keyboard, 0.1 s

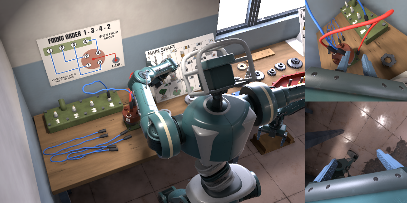R 568 1515 1214, 0 100 0, 92 0 -39, 110. L -102 1300 1392, -73 65 -19, 25 52 82, 34. Base. Camera 2211, -2 70 71, 100 3 0

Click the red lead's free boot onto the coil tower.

L> a1 f3 w1
